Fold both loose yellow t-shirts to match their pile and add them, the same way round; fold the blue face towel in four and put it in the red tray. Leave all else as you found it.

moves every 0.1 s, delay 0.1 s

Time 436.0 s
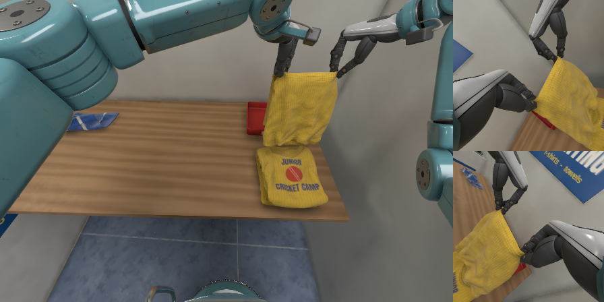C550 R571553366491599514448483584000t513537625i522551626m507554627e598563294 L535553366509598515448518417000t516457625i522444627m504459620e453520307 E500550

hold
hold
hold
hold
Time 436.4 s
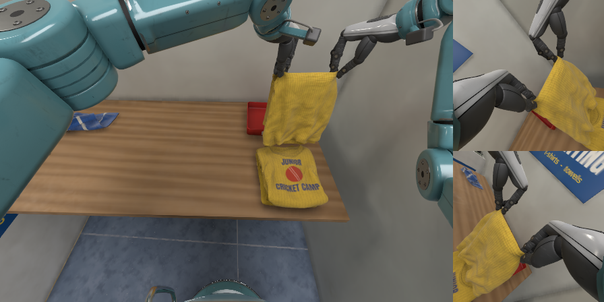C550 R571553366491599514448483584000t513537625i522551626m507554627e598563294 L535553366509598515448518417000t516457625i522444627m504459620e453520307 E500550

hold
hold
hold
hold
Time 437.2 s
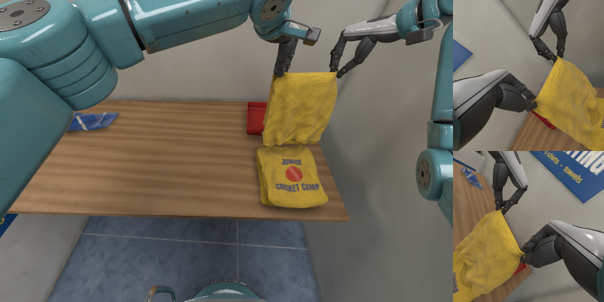C550 R571553366491599514448483584000t513537625i522551626m507554627e598563294 L535553366509598515448518417000t516457625i522444627m504459620e453520307 E500550

hold
hold
hold
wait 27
R501500508 L501500508
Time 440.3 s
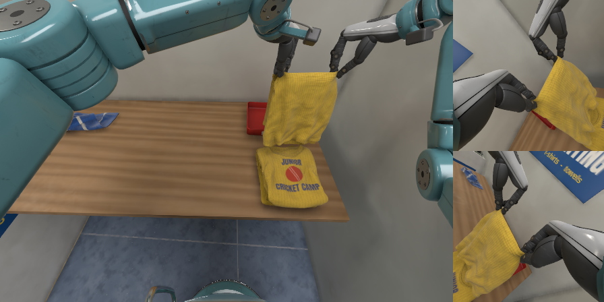C550 R571553366491599514448483584000t513537625i522551626m507554627e598563294 L535553366509598515448518417000t516457625i522443627m504459620e453520307 E500550

R501501516501500500500 L501501516501500499500
R501502520501500501500 L502502520
R501503520502500501500 L501503520
R501504519 L501504519501500499500
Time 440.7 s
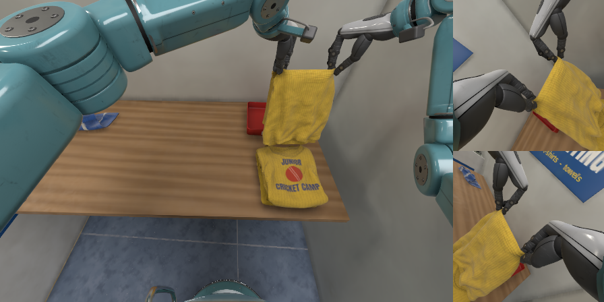C550 R571554373490598515448482584000t513537625i522551626m507554627e595560296 L536554373510598516448519417000t516457625i522443627m504459620e458522306 E500550

R501505518502500501500 L501506519502500499500
R501509517 L501510518
R501515516502500501500 L500515516502500500500
R501521513 L500521513502500499500
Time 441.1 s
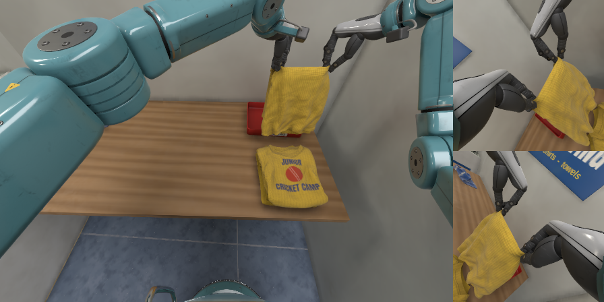C550 R571557380489598517448480583000t513537625i522551626m507554627e593559298 L536557381511598517448520417000t516457625i522443627m504459620e465526304 E500550

R500524510 L500523510
R500521504502500501500 L500520505502500499500
R501515498503500502500 L500515498503500499500
R501511492503500502500 L499512492503500498500
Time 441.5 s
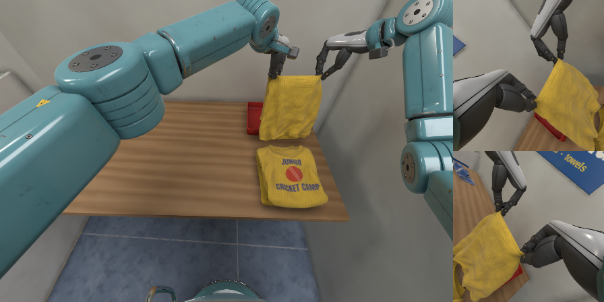C550 R571565384488597519449477583000t513537625i522551626m507554627e592562297 L536565384512597519448523417000t516456625i522443627m504459620e466530304 E500550

R500509487503500501500 L499510487502500498500e477501507
R500509482503500501500 L499509483502500498500
R501508479503500502500 L499508479503500499500
R501507475502500502500 L500507474502500499500
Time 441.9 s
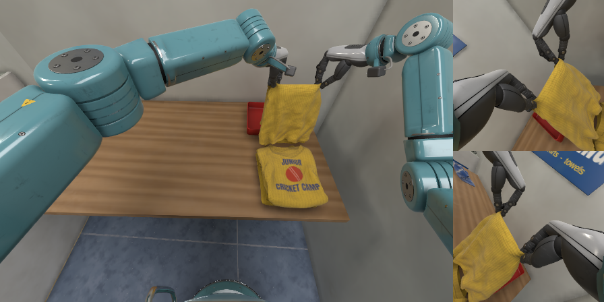C550 R571570378486596524449472581000t513537625i522551626m507554627e596573289 L536570378515596524449528419000t516456625i522443627m504459620e454532308 E500550

R500505472502500502500 L499506471502501498500
R500504470502500502500 L499504470502501498500
R500503470 L499503469502500499500e483498501
R501502470501500501500 L500502469501500499500e488497501
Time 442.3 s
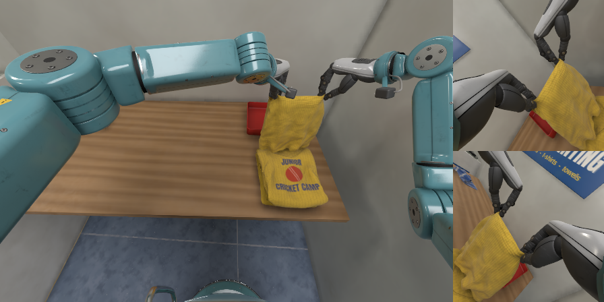C550 R571572366483595528450468581000t513537625i522551626m507554627e601581279 L536572366517595528450533420000t516456625i522443627m504459620e445532309 E500550

R501501472501500501500 L500501472501500499500
R500500482501499501500 L500500483
hold
hold
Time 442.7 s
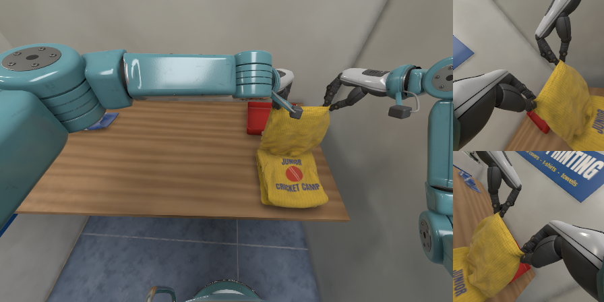C550 R571572357482594529450466580000t513537625i522551626m507554627e603584274 L536572357519594529450535420000t516456625i522443627m504459620e443532309 E500550

R500501501
hold
hold
hold
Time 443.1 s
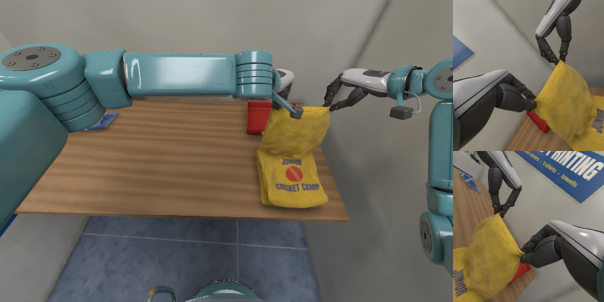C550 R571572357482594529450466580000t513537625i522551626m507554627e603584274 L536572357518594529450534420000t516456625i522443627m504459620e443532309 E500550

hold
hold
hold
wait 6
R500501493501500501500 L500502493501500500500
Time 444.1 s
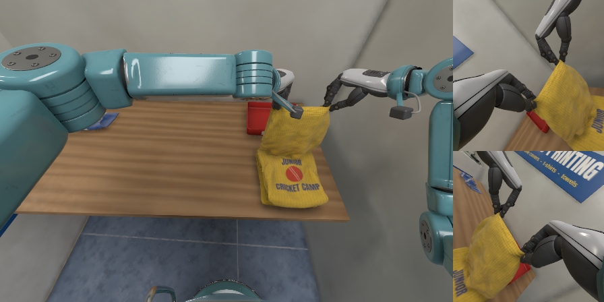C550 R571572357482594529450466580000t513537625i522551626m507554627e603584274 L536572357518594529450534420000t516456625i522443627m504459620e443532309 E500550

R500503487502500501500 L500504486502500499500
R501505482503500502500 L499505482503500498500
R501506481503500502500 L499506481503500498500
R500508480504500502500 L499508480504500498500
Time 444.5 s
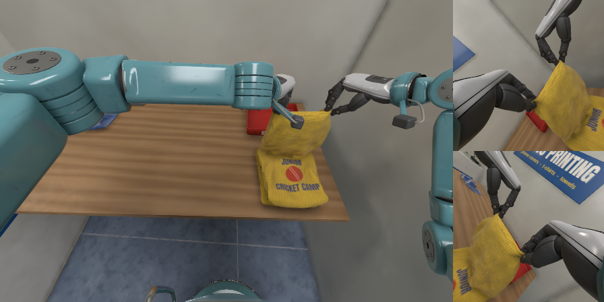C550 R571574352480593532451462579000t513537625i522551626m507554627e604588267 L536574352520593532451538422000t516456625i522443627m504459620e441535309 E500550

R500509479504500502500e496516475 L500510480504500498500e496508500
R501511479503500503500 L500511480504500498500e497509500
R501512481503500503500 L499512480503500498500e498511499
R501514482503500502500 L499515481503500498500e498513499
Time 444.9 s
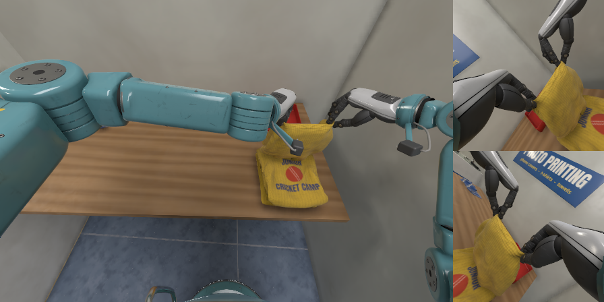C550 R571578343477590537453456577000t513537625i522551626m507554627e602595255 L536578343523590537452544424000t516456625i523443627m504459620e439539309 E500550

R500515483504500502500 L500515483503500498500
R500516485503500502500 L500517485503500498500
R500516487503500502500 L500516486503500498500
R500515488502499502500 L499515488503500499500
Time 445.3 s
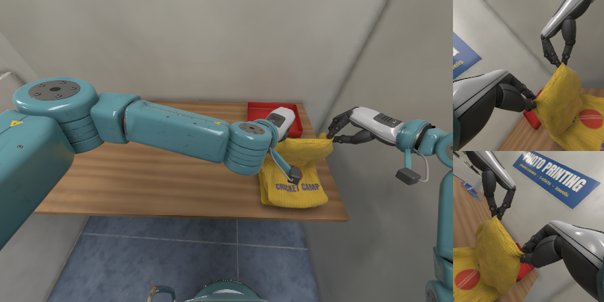C550 R571585337475587542454451574000t513537625i522551626m507554627e599600244 L536585337526587541454549426000t516456625i523443627m504459620e439546309 E500550

R500513490502499501500 L500513490502501499500
R501508495 L500508495
hold
R500500500
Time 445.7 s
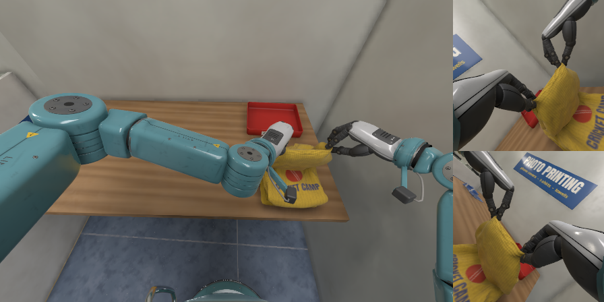C550 R571589333473586544454449573000t513537625i522551626m507554627e597602239 L536589333528586543454551428000t516456625i523443627m504459620e440549308 E500550

R500500500500500501500
hold
hold
hold
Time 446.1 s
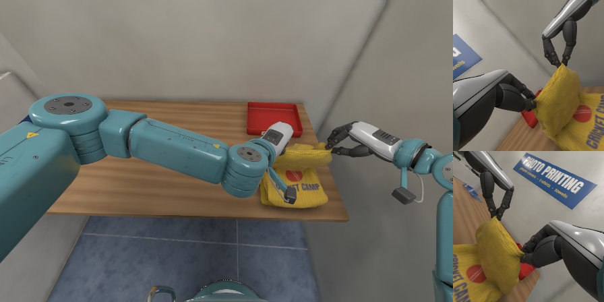C550 R571589333473586544455448573000t513537625i522551626m507554627e597602238 L536589333527586543454551427000t516456625i523443627m504459620e440549308 E500550

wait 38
R500504496 L500505496501500500500
R500509493501500501500 L500510493502500499500e502507499
R500513490502500501500 L500513490e502510498
R501515490503500501500 L499515489502500498500e501511498
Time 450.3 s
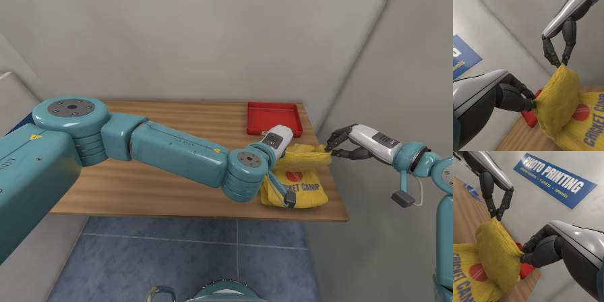C550 R571592332472585544455447572000t513537625i522550626m507554627e595603234 L536592332528585545454553428000t515456625i523443627m504459620e440552308 E500550

R501516489503500501500 L499516489503500498500
R500518489502500502500 L499518489
R500518489502500502500 L500519489502500499500
R500519489503500502500 L500520489503500498500
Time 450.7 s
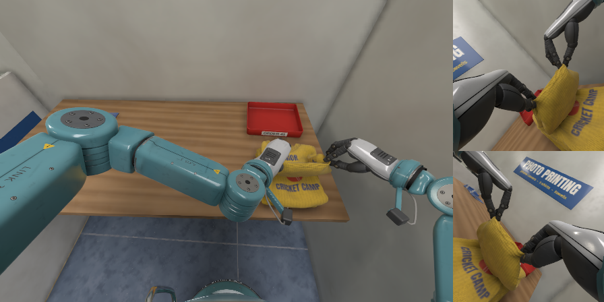C550 R571597328471583547456444571000t513537625i522551626m507554627e591605227 L536597328530583547456556430000t515456625i523443627m504459620e441556307 E500550

R500520489503500501500 L499520489503500498500
R501521490502500501500 L499520490503500498500e504514495
R501520491502500502500 L500520491
R501520491503500502500e486501486 L500519492502500499500
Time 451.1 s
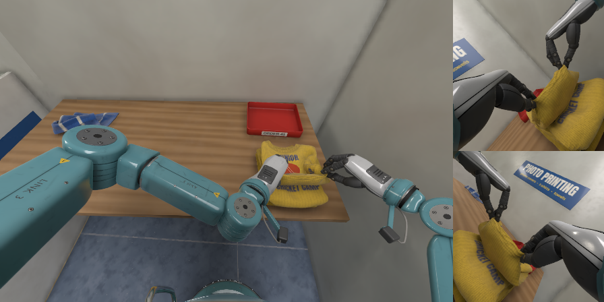C550 R571607323469580551458440568000t513537625i522550626m507554627e585605217 L536607323532580551457560433000t515455625i523443627m504459620e443564304 E500550

R500519492e486501489 L499519492502500499500
R500517493502500501500 L499518493503500498500e500519490
R500516495502500502500 L500516494e498521489
R500513496 L500514496501500499500e498518490
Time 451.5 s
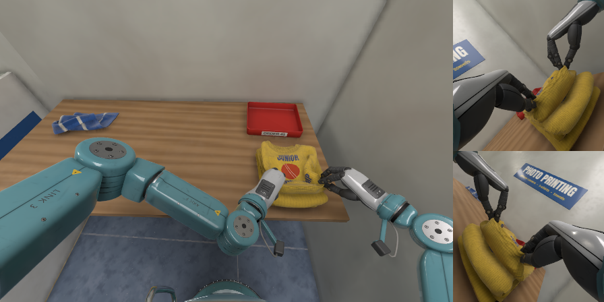C550 R571614320467578553459437566000t513537625i522550626m507554627e581606213 L536614320534578553458563434000t515455625i523443627m504459620e443570301 E500550

R500508497 L500508498e499510495
L499503499501500500500
hold
hold
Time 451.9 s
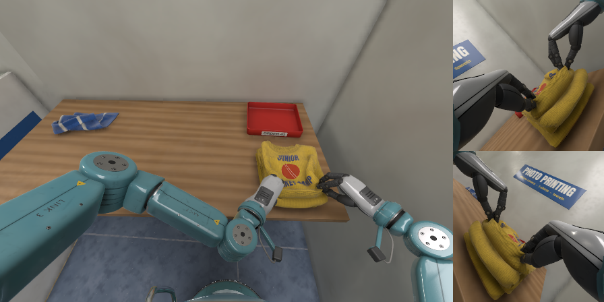C550 R571617319466577554460436566000t513538625i522550626m507553627e579606211 L536617319534576554459564435000t515455625i523443627m504459620e442575298 E500550

hold
L500500501
hold
hold
hold
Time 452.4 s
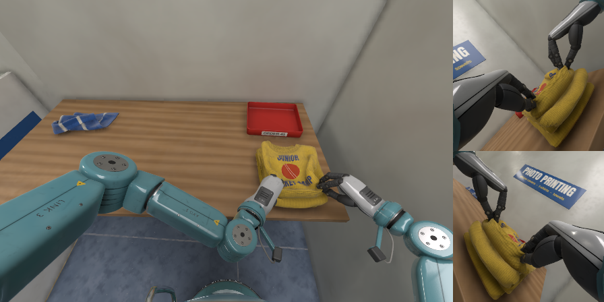C550 R571617319466577554460436566000t513538625i522550626m507553627e579606212 L536617319534577554459564435000t515455625i523443627m504459620e442575299 E500550

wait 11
R500500498e504498496 L500500497
R500500495e507495492 L499500495
R501500493e507494490 L499501493
R501500492e506494490 L499501492
R501501492e504496491 L500500491
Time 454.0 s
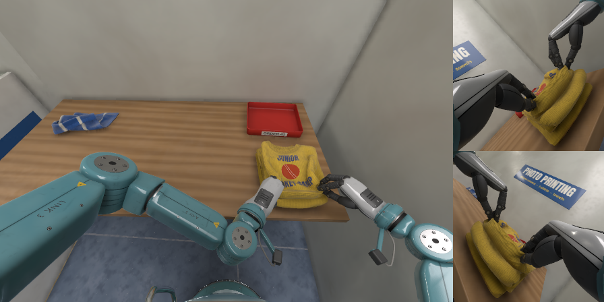C550 R571617317466577554460436566000t513538625i522550626m507553627e581604208 L536618317534577554459564435000t515455625i523443627m504459620e443576298 E500550

R501501492 L500500492e498509495
R500500493 L500500493e496512493
R500500494 L499500494e496510493
hold
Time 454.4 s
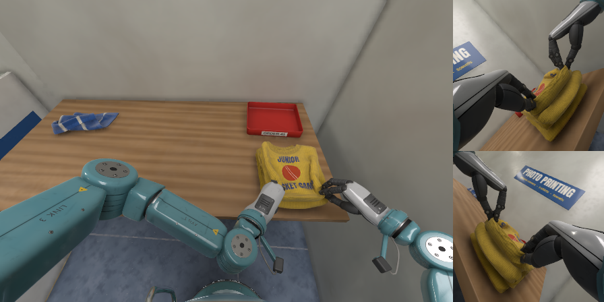C550 R571617313466577554460436566000t513538625i522550626m507553627e581603205 L536617313534577554459564435000t515455624i523443627m504459620e442579296 E500550

hold
R500500500
hold
hold
hold
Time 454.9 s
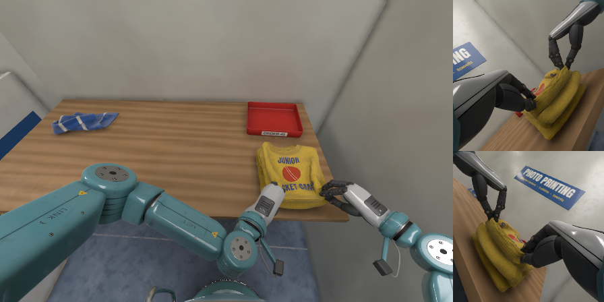C550 R571618313466577554460436566000t513538625i522550626m507553627e581603205 L536617313534577554459564435000t515455624i523443627m504459620e442580295 E500550

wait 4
R501500503 L499501503
R501501506 L499501506
R501501505 L499501505
hold
hold
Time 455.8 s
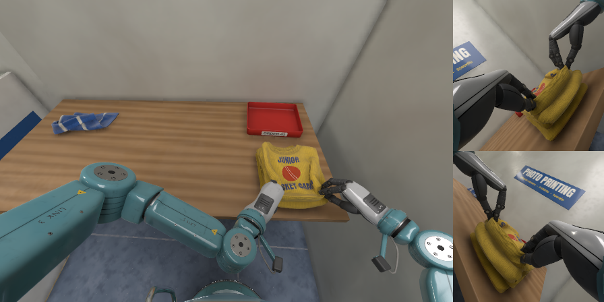C550 R572618314466577554460436566000t513538625i522550626m507553627e582603206 L536618315534576554459564435000t515455624i523443627m504459620e441579296 E500550

Ri496474486
R500499500t506528487i497483492m498490494 L499499500t503475488i497523490m500496502
R500498500t503505496i499504499m498505497 Lt501500497i498502498m499484504
Rt503488500i499518500m498511498 L500498500t501520500i499488498m499474505
R501499500t502483500i499519500m499518499 Lt501523501i500484499m498475505
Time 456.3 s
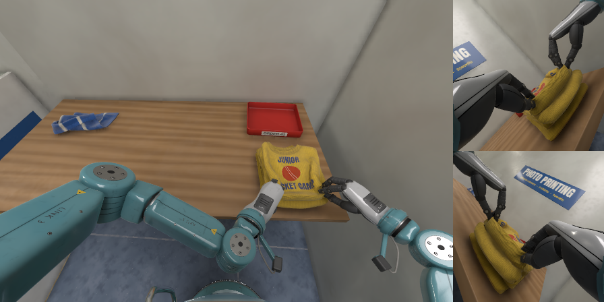C550 R572617315466577554460436566005t514537623i521557626m505558625e582603206 L535617315534577554459564435000t515458623i521440627m503446623e441579296 E500550

Rt501481501i499519499m499515501 L500499500t500524501i500485498m501483502
R500499500t500491500i500508499m500508500 L500499500t500510500i500491498m501491500
Rt500498500i500501499m500502500 L500498500t500503500i500500499m501496500
R500498500i500498500
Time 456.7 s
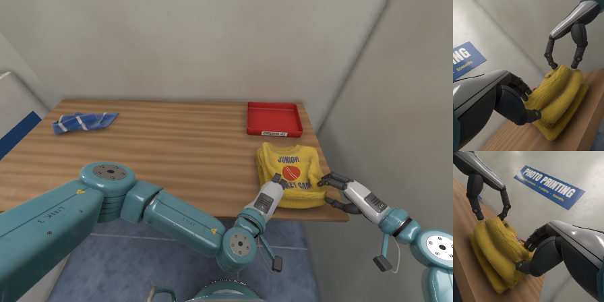C550 R572617314466577554460436566037t515521624i521573625m504572625e582603206 L535617314534577554459564435037t515479624i521425625m504429625e441579296 E500550

L500499500i500503501
R500499500t500501500 L500499500i500503500
R499499500 Li500502500
L500498500
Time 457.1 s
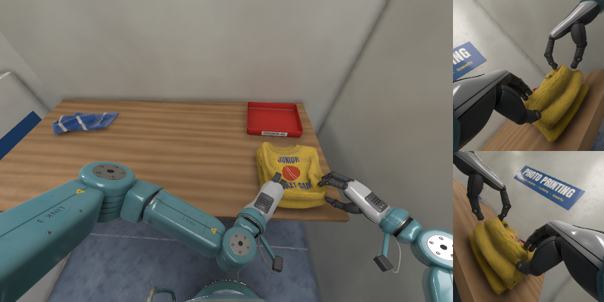C550 R572616315466577554460436566034t515522624i521571625m504572625e582603206 L535616314534577554459564435035t515478625i521428625m504428625e441579296 E500550

R500499500
hold
hold
hold
R501491499498501499500 L499491500498500501500
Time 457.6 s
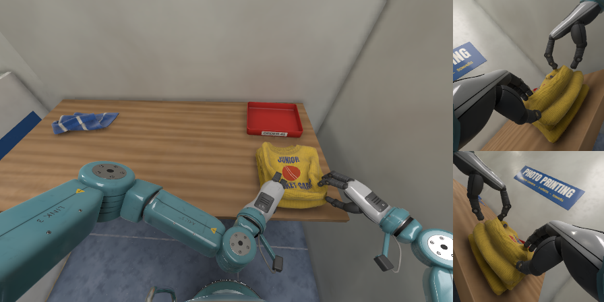C550 R572616315466577554460436566034t515522624i521571625m504572625e582603206 L535616314534577554459564435035t515478625i521429625m504428625e441579296 E500550

R501482499496502497500 L498482499495500503500
R502477500493504496500 L497477500493499504500e499484510
R502476502492506496500 L496476502492498505500e500482511
R501475506491508496500 L494475506491496505500e500482510
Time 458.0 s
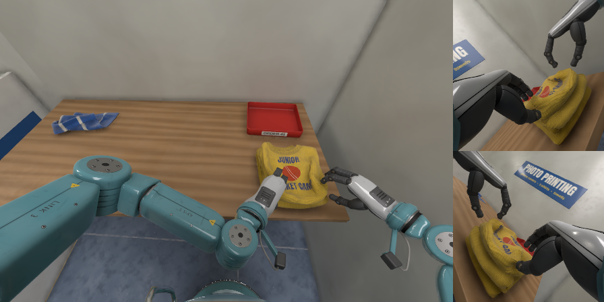C550 R573609314472582549460443572034t515522624i521571625m504572625e588601207 L534609314531582549457558430035t515478625i521429625m504428625e440573300 E500550

R500476511489510496500 L491475510490495506500
R500477517489511496500 L490477514490495506500
R501479521490512496500 L489480516490495505500
R501482523491511496500 L489483518491495505500
